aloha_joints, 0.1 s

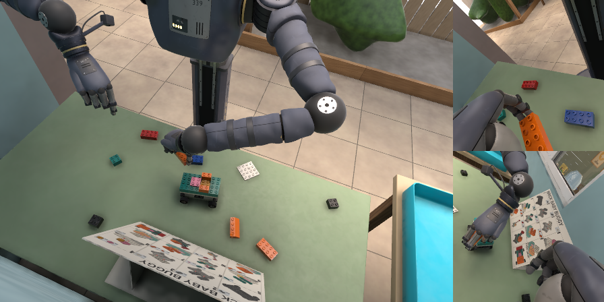R joints 95 64 -93 136 80 -54 21, 398 -130 334, 1 0 -100, 57 82 1, 28, tips 15 17 124, 15 76 126, 7 44 74, -10 40 66, -21 39 60. L joints 73 38 -101 106 107 -55 -69, 364 58 148, 0 -1 -100, 57 82 -1, 58, tips 15 -9 124, 23 -82 125, 6 -82 126, -10 -43 56, -22 -42 51. Torso joints 757. Base. Camera 831 290 883, -58 -11 -81, -29 96 8
[1.282, 0.662, -1.769, 1.856, 1.865, -0.952, -1.203, 0.61, 0.015, -0.009, 0.124, 0.023, -0.082, 0.125, 0.006, -0.082, 0.126, -0.010, -0.043, 0.056, -0.022, -0.042, 0.051, 1.653, 1.116, -1.619, 2.370, 1.391, -0.945, 0.363, 0.29, 0.015, 0.017, 0.124, 0.015, 0.076, 0.126, 0.007, 0.044, 0.074, -0.010, 0.040, 0.066, -0.021, 0.039, 0.060, 0.757, 0.000, 0.000, 0.000]

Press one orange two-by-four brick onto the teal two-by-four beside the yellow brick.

[1.305, 0.673, -1.778, 1.799, 1.944, -1.079, -1.424, 0.45, 0.016, -0.030, 0.122, 0.023, -0.072, 0.125, 0.006, -0.071, 0.124, -0.010, -0.043, 0.056, -0.021, -0.041, 0.051, 1.655, 1.117, -1.618, 2.369, 1.395, -0.946, 0.361, 0.30, 0.015, 0.016, 0.124, 0.015, 0.077, 0.126, 0.007, 0.044, 0.074, -0.010, 0.040, 0.066, -0.021, 0.039, 0.059, 0.756, 0.000, 0.000, 0.000]
